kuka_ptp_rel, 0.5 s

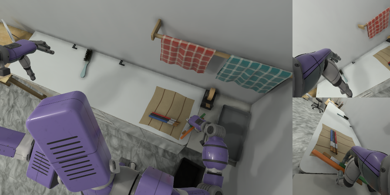R joints 32 46 -19 91 77 -67 -56, 440 -266 829, -1 -1 -100, 45 89 -1, 13, tips 17 27 107, 18 66 108, 6 45 64, -10 42 57. L joints 43 119 25 104 120 -92 24, 309 349 1402, 0 0 -100, -100 0 0, 96, tips 15 12 123, 21 -106 124, 4 -106 125, -13 -107 122. Torso joints 485. Base. Camera 144 -190 1965, 30 21 -93, 39 -92 -8

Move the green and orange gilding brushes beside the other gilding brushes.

R: PTP_REL {A1 -4.93, A2 -3.13, A3 -0.75, A4 12.81, A5 -18.23, A6 5.17, A7 28.43}
R: GRIP(0.0)
